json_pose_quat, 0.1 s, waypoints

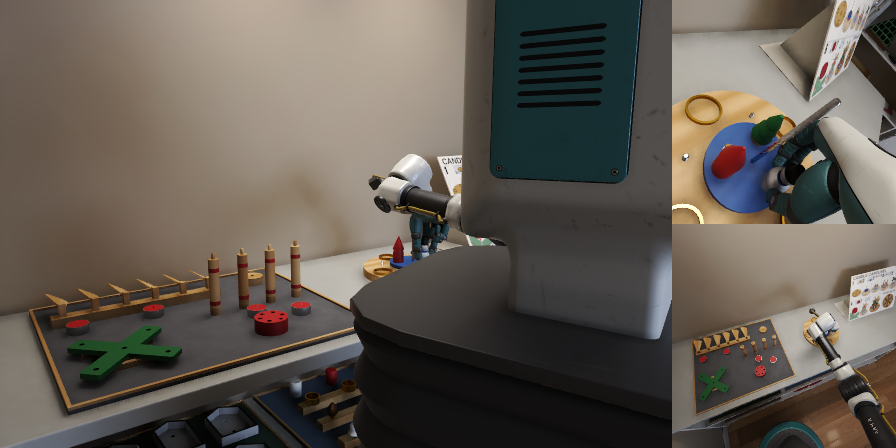R 448 -637 882, 2 0 -100, -1 -100 0, 22, tips 15 27 124, 23 64 125, 6 65 125, -10 43 56, -22 42 51. Base. Camera -106 491 1205, 57 -80 -20, -81 -58 0
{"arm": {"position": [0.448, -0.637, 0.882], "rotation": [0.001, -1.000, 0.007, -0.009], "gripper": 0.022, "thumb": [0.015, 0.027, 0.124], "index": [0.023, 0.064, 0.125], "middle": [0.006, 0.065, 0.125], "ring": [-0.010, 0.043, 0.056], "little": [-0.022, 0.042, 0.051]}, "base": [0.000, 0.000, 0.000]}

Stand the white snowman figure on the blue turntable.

{"arm": {"position": [0.448, -0.635, 0.881], "rotation": [0.002, -1.000, 0.014, -0.008], "gripper": 0.007, "thumb": [0.015, 0.029, 0.124], "index": [0.023, 0.063, 0.125], "middle": [0.006, 0.064, 0.125], "little": [-0.021, 0.042, 0.051]}}
